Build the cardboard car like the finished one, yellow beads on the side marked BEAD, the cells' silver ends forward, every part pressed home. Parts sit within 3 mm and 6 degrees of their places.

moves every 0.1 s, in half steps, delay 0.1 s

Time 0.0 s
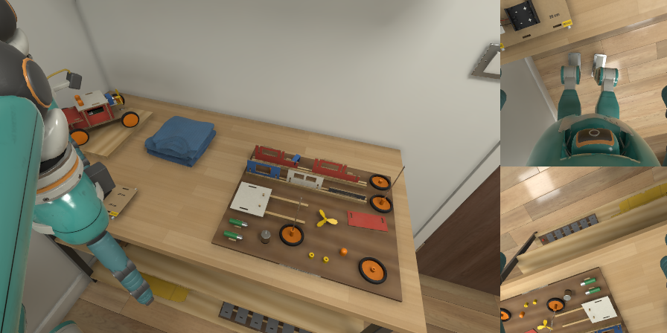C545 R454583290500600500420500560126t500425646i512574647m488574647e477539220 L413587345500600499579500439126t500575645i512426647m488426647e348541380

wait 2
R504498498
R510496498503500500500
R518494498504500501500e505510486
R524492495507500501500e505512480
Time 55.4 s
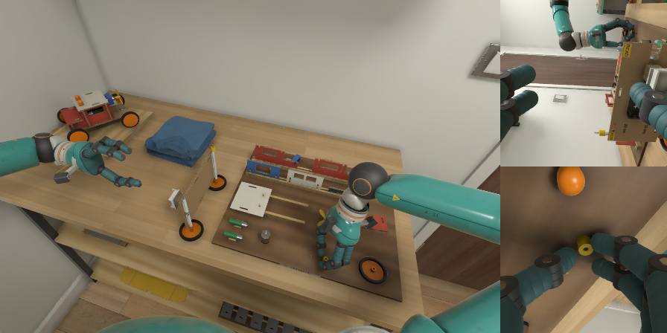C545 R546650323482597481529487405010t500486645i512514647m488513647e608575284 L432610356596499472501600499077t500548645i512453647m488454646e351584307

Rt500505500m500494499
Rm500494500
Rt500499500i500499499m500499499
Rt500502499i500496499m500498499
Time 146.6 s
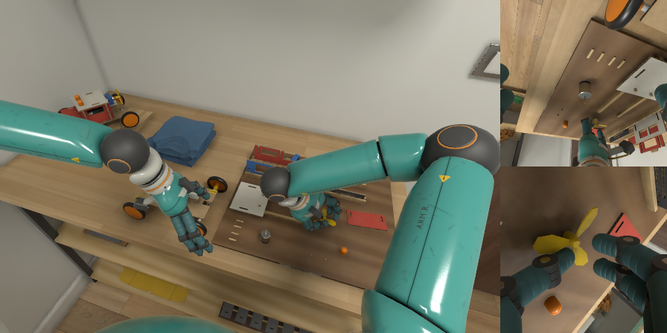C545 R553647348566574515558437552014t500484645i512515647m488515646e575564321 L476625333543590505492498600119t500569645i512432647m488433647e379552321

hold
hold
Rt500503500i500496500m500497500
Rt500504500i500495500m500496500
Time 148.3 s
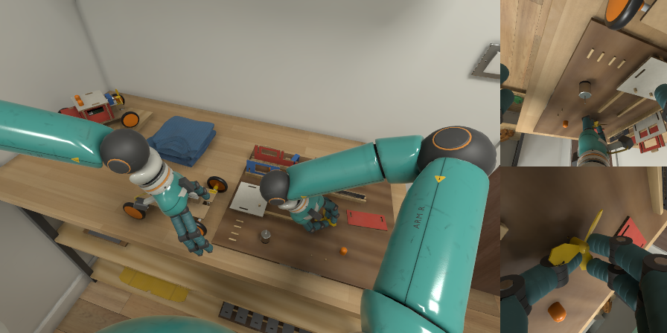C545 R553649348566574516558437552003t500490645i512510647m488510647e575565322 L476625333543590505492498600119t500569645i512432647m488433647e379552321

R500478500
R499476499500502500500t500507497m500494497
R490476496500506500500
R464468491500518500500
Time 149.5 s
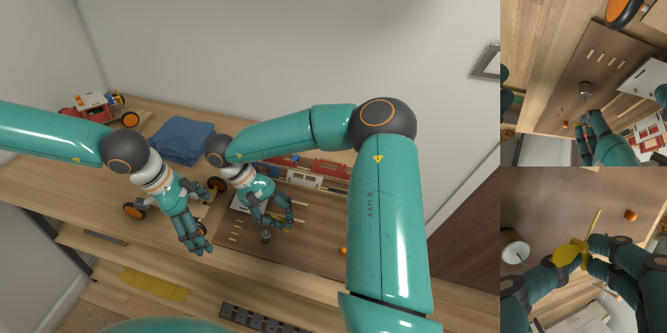C545 R518637337560575472579439506003t500490645i512510647m488510647e547559331 L476625333543590505492498600119t500569645i512432647m488433647e379552321

hold
hold
hold
hold
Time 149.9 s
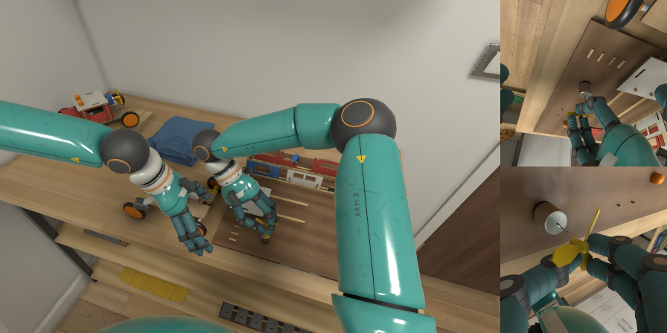C545 R511637334555576464580440495003t500490645i512510647m488509647e543560332 L476625333543590505492498600119t500569645i512432647m488433647e379552321

R500500500
R499500501500506497500
R497502503498518490500
R499504504498526485500
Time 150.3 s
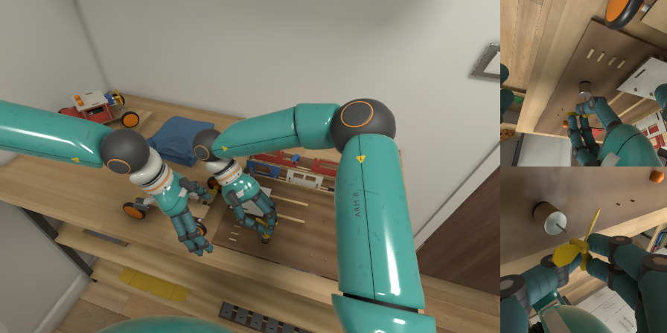C545 R510637335555575462578439492002t500490645i512510647m488509647e542560332 L476625333543590505492498600119t500569645i512432647m488433647e379552321

R497504503498528485500
R497502503498526485500
R497504503498526485500
R499504504498526485500
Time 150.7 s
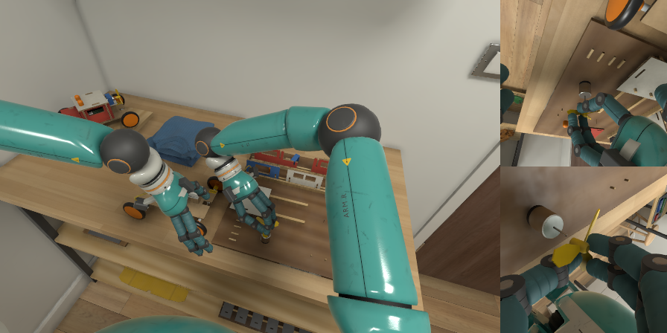C545 R510637335554567450567429478002t500490645i512510647m488509647e539564334 L476625333543590505492498600119t500569645i512432647m488433647e379552321

R499504504498528485500
R497502503499528483500
R497502503499526483500
R500502503498520487500
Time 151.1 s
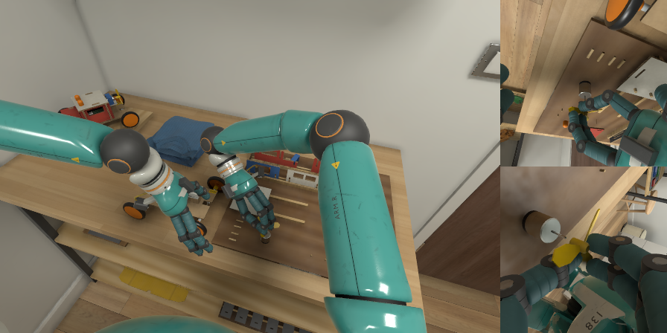C545 R509638336551560438552422466002t500490645i512510647m488509647e536568335 L476625333543590505492498600119t500569645i512432647m488433647e379552321

R499502501
hold
R500500500500500500500
hold
R503504500
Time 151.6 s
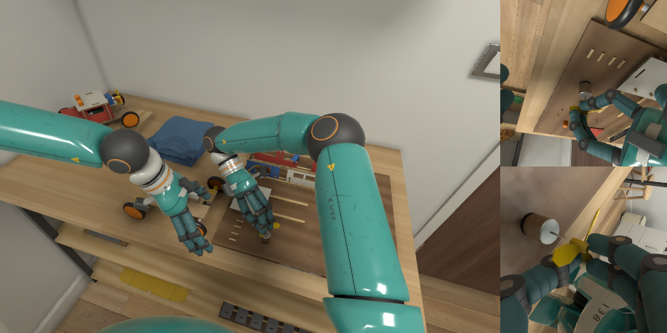C545 R509638336549558435547419464002t500490645i512510647m488509647e535569336 L476625333543590505492498600119t500569645i512432647m488433647e379552321

R503512500
R501516499
R501514499
R500510500
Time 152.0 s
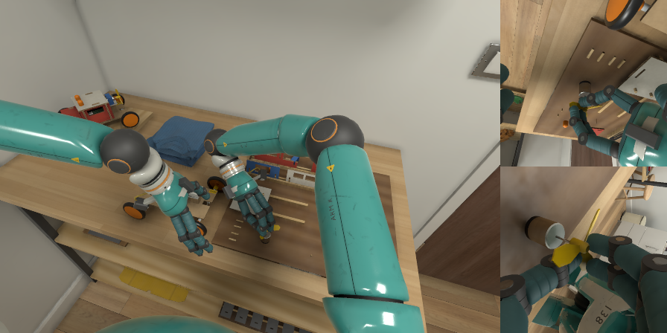C545 R510640335549558434547419464002t500490645i512510647m488509647e535571336 L476625333543590505492498600119t500569645i512432647m488433647e379552321

Re499498499
hold
hold
hold
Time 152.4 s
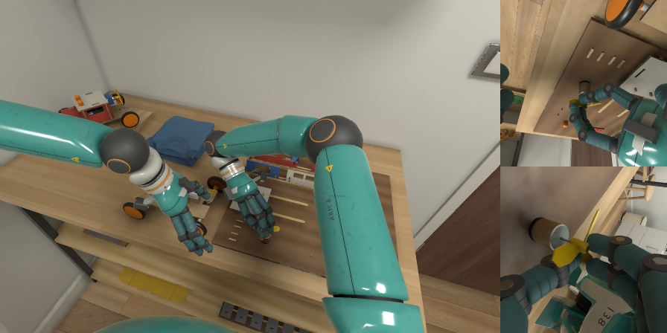C545 R510641336549558435547419464002t500490645i512510647m488509647e535571336 L476625333543590505492498600119t500569645i512432647m488433647e379552321

hold
R501498499t500506498i500493497m500494497
R501496499t500502499i500498499m500498499
R494492500506502505500t500499500i500501500m500501500
R486490503515502511500t500498500i500502500m500502500
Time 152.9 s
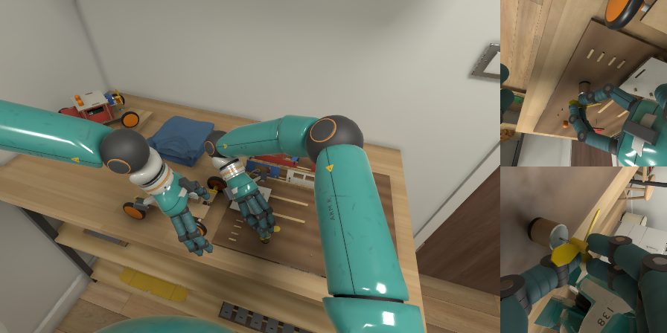C545 R510641335549558435547419464003t500490646i512510648m488509647e535571336 L476625333543590505492498600119t500569645i512432647m488433647e379552321

R479488505519502515500t500497500i500503500m500504500 L500500500
R477488504519502515500t500500499i500500499m500501500
R480484504523502516500t500496500i500505500m500505500
R485480502525502517500t500492500i500508500m500508500
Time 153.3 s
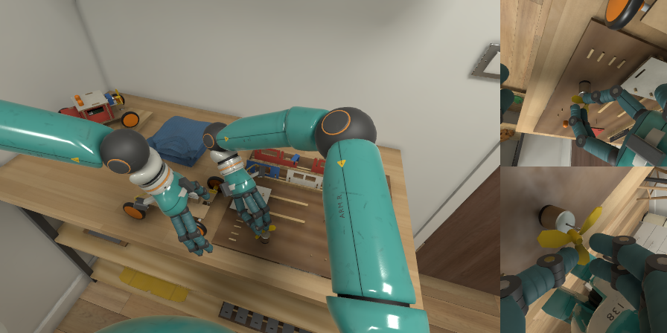C545 R506639336542570442553429454008t500487645i512513647m488512647e538565334 L476625333543590505492498600119t500569645i512432647m488433647e379552321

R493476499528502520500i500507500e543450474
R504476496531502523500t500497500i500502499m500502500e558448467
R517486494534502526500t500492500i500508499m500508500
R526496489538502527500t500492500
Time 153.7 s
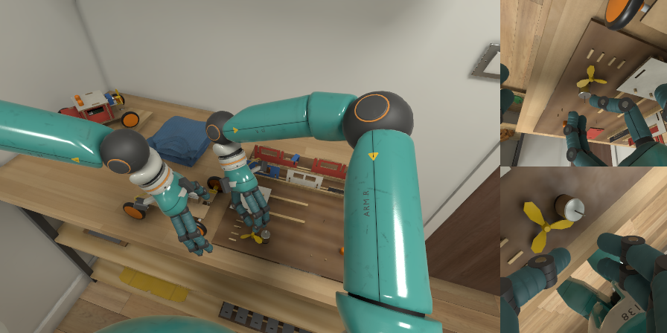C545 R504634336529586458562449440022t500480646i512519647m488519647e548555329 L476625333543590505492498600119t500569645i512432647m488433647e379552321

R533504485542504531500
R536506482547504535500m500503500
R537508480548504536500
R537510480547504535500e623528418
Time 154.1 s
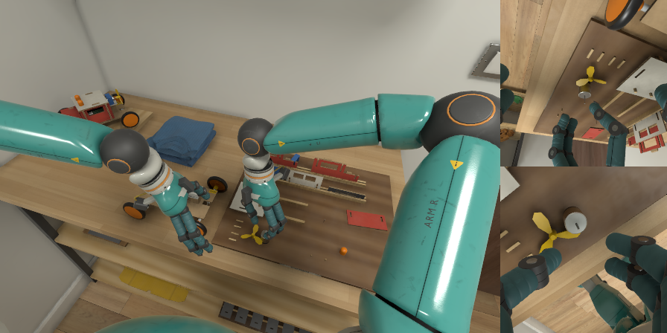C545 R510635334507599487568486428036t500473646i512526646m488526647e571549316 L476625333544590505492498600119t500569645i512432647m488433647e379553321

R532512483539502528500e605542428
R522514488531502523500e573536442
R511510494516500512500
R504504498504500504500
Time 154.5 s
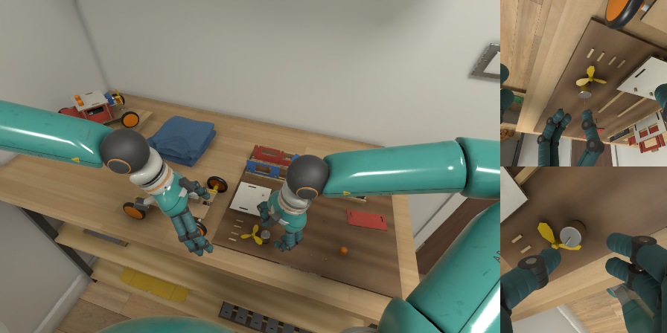C545 R515637331484597517565523428037t500472646i512527646m488526647e593556301 L476625333543590505492498600119t500569645i512432647m488433647e379552320

R500502500
hold
R500498500
R497488503494508500500
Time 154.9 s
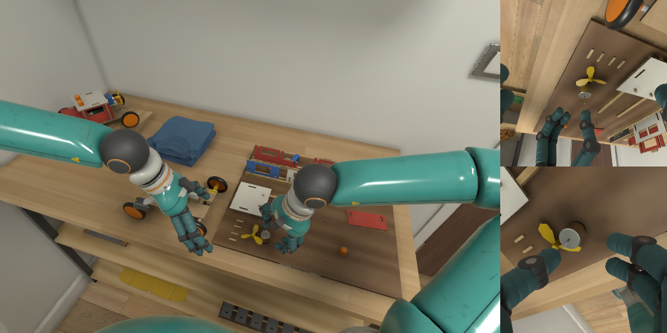C545 R516638331482597519565526428037t500472646i512527646m488526647e594556299 L476625333543590505492498600119t500569645i512432647m488433647e379552321

R492482506486518501500t500504500i500496500m500495500
R485490510477528504500t500512500i500488500m500489500
R482502513470536505500t500510497i500493498m500492498
R481510515465540506500t500502500i500498500m500497500
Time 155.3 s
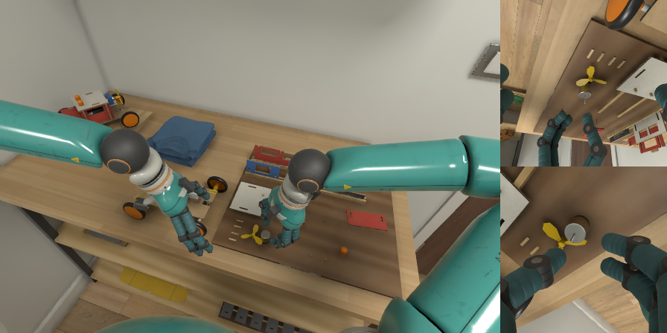C545 R514636332483598509552517416023t500480646i512520647m488520647e592555301 L476625333543590505492498600119t500569645i512432647m488433647e379552321

R479514514461544507500t500502500i500499500m500498500e470502535
R479514514461546507500t500516494i500487496m500487496
R481514515463546507500t500501500i500498500m500497500
R481514515463546507500t500504499i500497499m500496499
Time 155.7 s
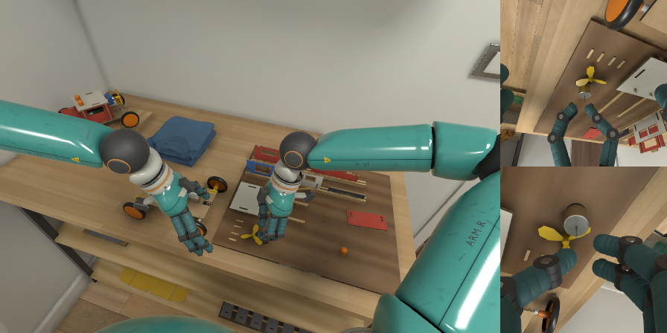C545 R509638335478597487521492403006t500490642i512513644m488512645e585556309 L476625333543590505492498600119t500569645i512432647m488433647e379552321

R481514515462546506500t500513494i500489496m500489495
R479514514461546507500t500501500i500499500m500499500
R479516514462546508500t500492504i500504503m500506503
R481516515463544507500
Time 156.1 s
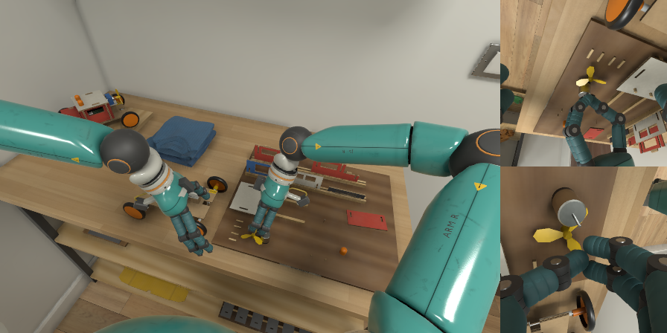C545 R504641338466589470488464408000t500493641i512509644m488508644e582561315 L476625333543590505492498600119t500569645i512432647m488433647e379552321

R482514513465542506500
R490508507477526504500
R497502503
hold
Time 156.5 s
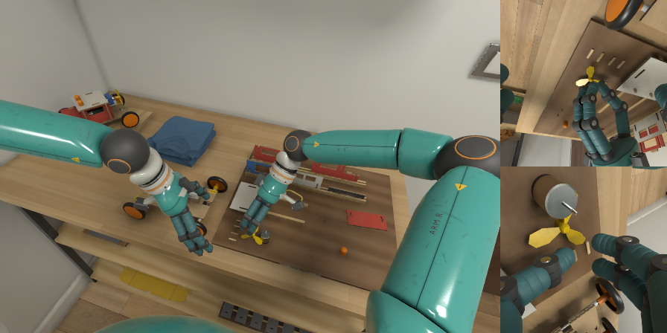C545 R501643340455581462468445422013t500484646i512515647m488514647e581566318 L476625333543590505492498600119t500569645i512432647m488433647e379552321

hold
R501520499e493500505
R501538499500498497500e489510512
R501536499e491516513
R500522500e497510506
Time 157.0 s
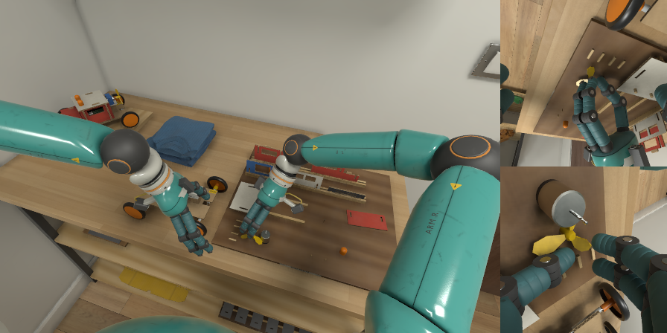C545 R501647339456581461468446422014t500484646i512515647m488515647e580567319 L476625333543590505492498600119t500569645i512432647m488433647e379553321

R501514499e497504503
hold
Rt500501502i500495500m500495500
hold
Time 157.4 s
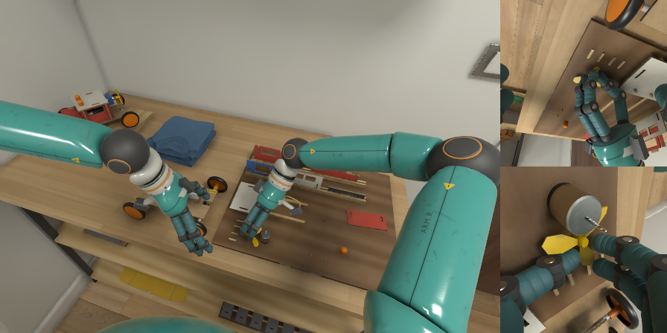C545 R501650340456581462469446422009t500489644i512515647m488515647e579568320 L476625333543590505492498600119t500569645i512432647m488433647e379553321

Rt500501502i500495500m500494500
R500504497t500497502i500499500m500497500
Rt500499500i500497498m500497498
Rt500503498i500494497m500495497
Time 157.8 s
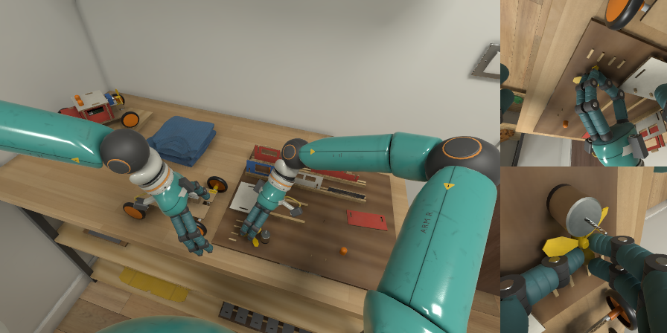C545 R501650340456581462469446422003t500492644i512512647m488511648e579568320 L476625333543590505492498600119t500569645i512432647m488433647e379553321

Rt500506498i500493497m500493497
Rt500505498
Rt500504498i500493497m500498499
Rt500504498i500492497
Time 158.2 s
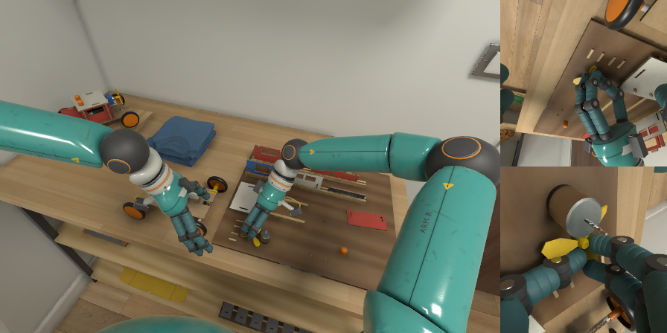C545 R501650340456581462468446422000t500494643i512511646m488506645e579568320 L476625333543590505492498600119t500569645i512432647m488433647e379553321

hold
Rm500500501
hold
R500496500
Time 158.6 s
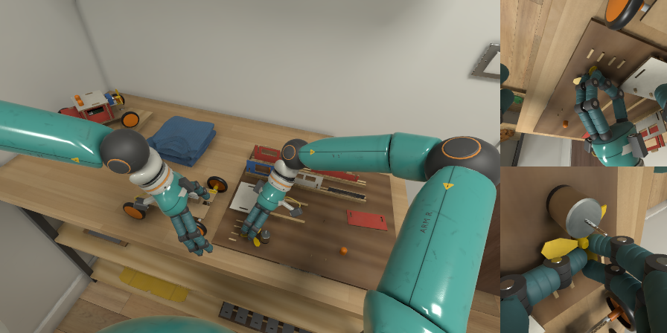C545 R501650339456581461468446422000t500494643i512511646m488506645e579568320 L476625333543590505492498600119t500569645i512432647m488433647e379553321

R500488500
R500474500t500503499i500494498m500497498
R500462497t500502500i500498500m500498499
R500456500t500499501i500501501m500500499
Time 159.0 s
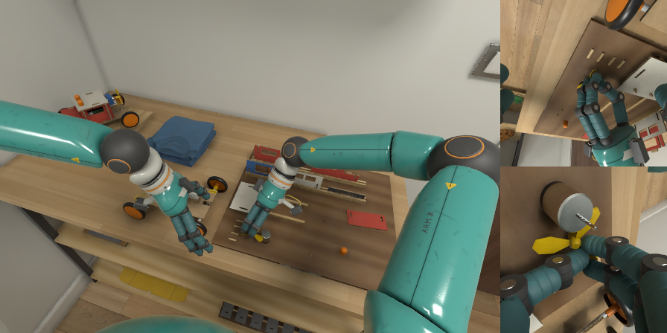C545 R501647339456581461468446422000t500496642i512506645m488506645e580567320 L476625333543590505492498600119t500569645i512432647m488433647e379553321

R500456500t500498501i500501501m500501501
R507462498t500499501
R521476495499500501500i500499500
R534488493t500501500m500498500
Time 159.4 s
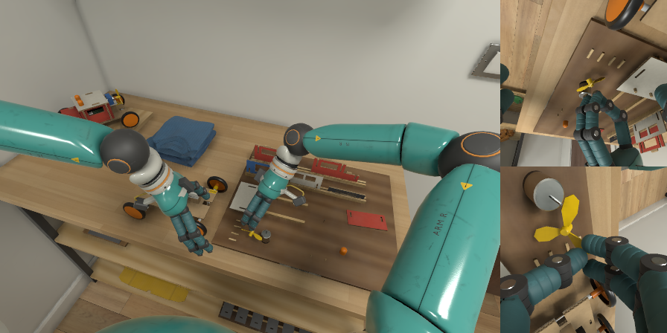C545 R502638339456581462468446422000t500494644i512507646m488506646e581563317 L476625333543590505492498600119t500569645i512432647m488433647e379553321

R537494493500498503500t500502499i500497499m500497499
R528498493t500503499i500497499m500497499
Rt500504499i500496499m500497499
R503500500t500505498m500496498
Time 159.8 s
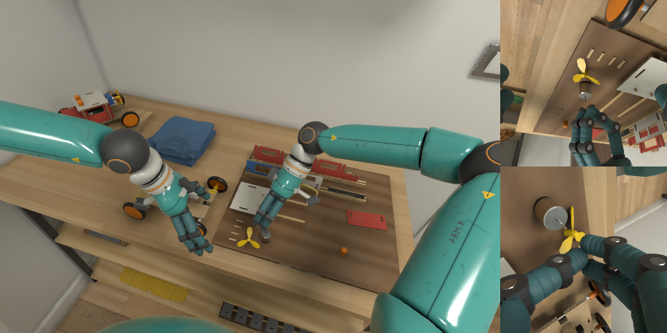C545 R509636338455581461470446422000t500495644i512505645m488505646e587564312 L476625333543590505492498600119t500569645i512432647m488433647e379553321

Rt500502499i500498499m500498499
Rt500499500i500499500m500499500
R491504497510496498500i500501500m500501500
R480512492524490495500t500495501i500505501m500504501
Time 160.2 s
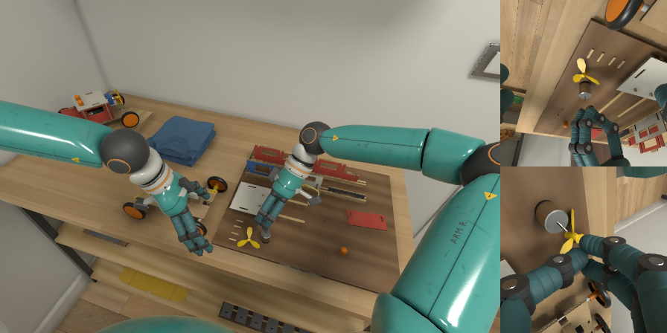C545 R509637338456581462470446421000t500495644i512505646m488505646e587564312 L476625333543590505492498600119t500569645i512432647m488433647e379553321

R470516488535484494500t500491501i500509501m500509501e487474499
R467518489539482493500t500490502i500509501m500509501
R467520489539482493500t500493501
R467522489539482493500t500497500
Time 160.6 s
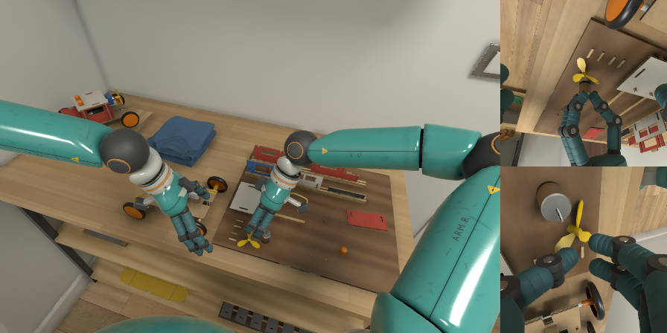C545 R503640336463591479478470407010t500486646i512513647m488513647e584559312 L476625333543590505492498600119t500569645i512432647m488433647e379552321

R474514490530486495500
R487506493514492497500
hold
hold
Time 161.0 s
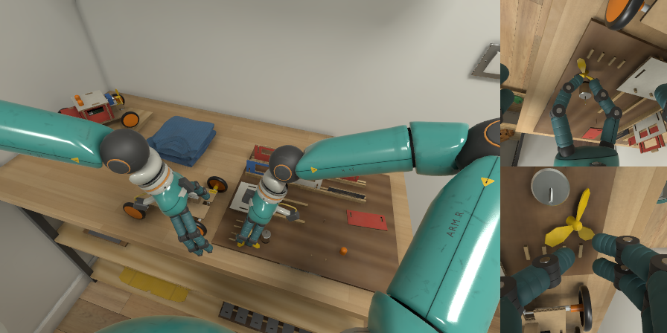C545 R499643334467594492486487402014t500484645i512515647m488515647e580555313 L476625333543590505492498600119t500569645i512432647m488433647e379552321

hold
R500500503501486499500t500501499i500498499m500498499
R500500503501470496500t500505498i500495498m500495498
R500500503503464494500t500501500i500498500m500499500
R500498503504464493500t500503499i500497499m500498499
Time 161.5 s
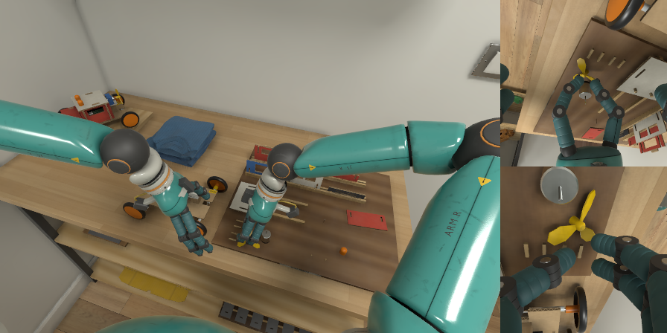C545 R499643335470595489497488401010t500486644i512513646m488513646e579556315 L476625333543590505492498600119t500569645i512432647m488433647e379552321

R500500503504464493500t500505499i500496499m500496499
R499500501503464494500t500499502i500502501m500501501
R501500501503464494500t500497502i500503501
R500500503504464493500m500503501e478496512
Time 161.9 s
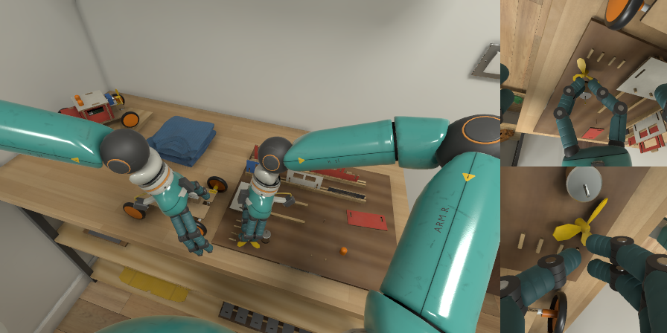C545 R499643335478596485523490403004t500489644i512510646m488510646e576557318 L476625333543590505492498600119t500569645i512432647m488433647e379552321

R500500503504466493500
R499498501504466493500
R500498503503464494500
R501500501503464494500
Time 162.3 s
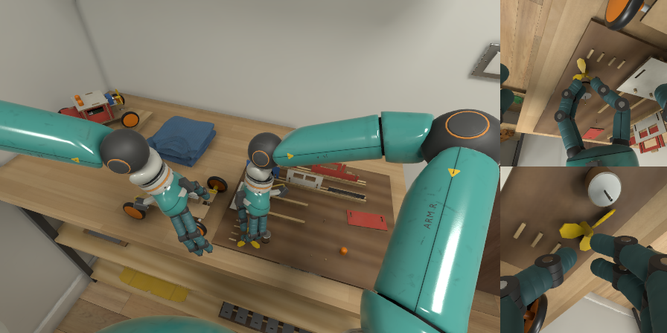C545 R499643336487598483547491412011t500486646i512513646m488513647e572557320 L476625333543590505492498600119t500569645i512432647m488433647e379552321

R501500501504464493500
R499500501504464493500
R499500501503466494500e479494508
R500500500503468494500
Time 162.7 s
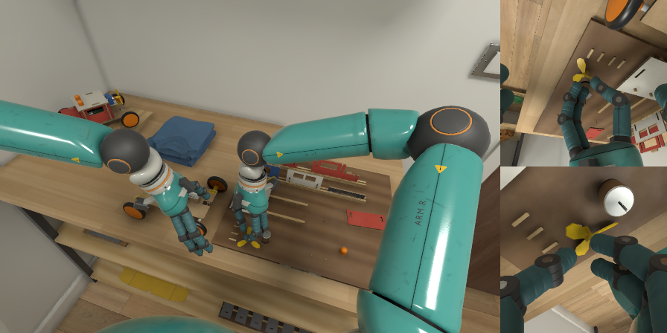C545 R500643336496598483569490428011t500486646i512513646m488513647e568557323 L476625333543590505492498600119t500569645i512432647m488433647e379552321

R500500500503480497500
R500500500501492499500
hold
hold
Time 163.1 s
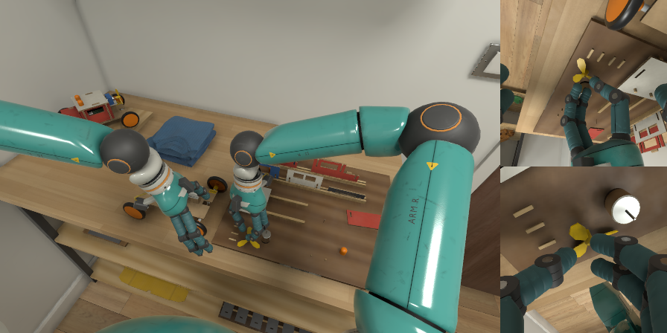C545 R500643336501599484579489440011t500486646i512513646m488513647e565556324 L476625333543590505492498600119t500569645i512432647m488433647e379552321

R500518497501498499500
R503534494503496497500
R503532494
R501520496
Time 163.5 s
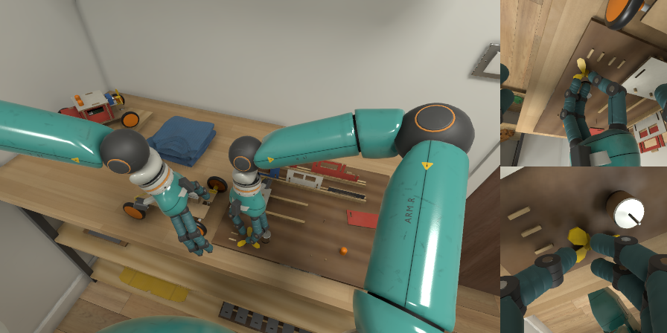C545 R500647335503599485580489441011t500486646i512513646m488513647e564558325 L476625333543590505492498600119t500569645i512432647m488433647e379552321

R500510497
R500504500
hold
Rt500505500i500496500m500496500
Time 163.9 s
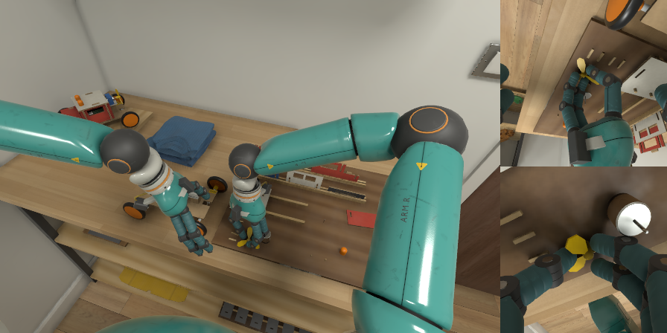C545 R500649335503599485580489442011t500486646i512513646m488513647e564559325 L476625333543590505492498600119t500569645i512432647m488433647e379552321

Ri500495500m500495500
Rt500506500i500495500m500495500
Rt500506500i500495500m500495500
Rt500502500i500498500m500495500
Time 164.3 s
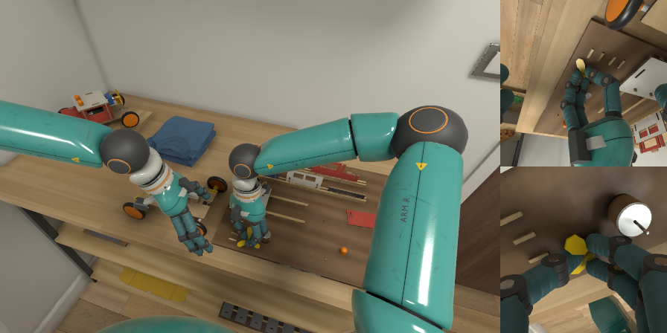C545 R500649335503599485580489442001t500491646i512509647m488509647e564559325 L476625333543590505492498600119t500569645i512432647m488433647e379552321

Rt500503498i500497499m500498499
Rt500506496i500495497m500497498
Rt500509495i500493496m500496497
hold
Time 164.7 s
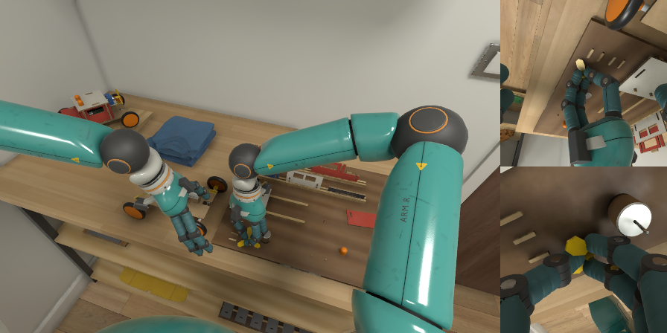C545 R500649335503599485580489442000t500493645i512509647m488506646e564559325 L476625333543590505492498600119t500569645i512432647m488433647e379552321

Rt500507497i500493497
hold
Rt500506498m500499500
Rt500504498i500494498m500500501
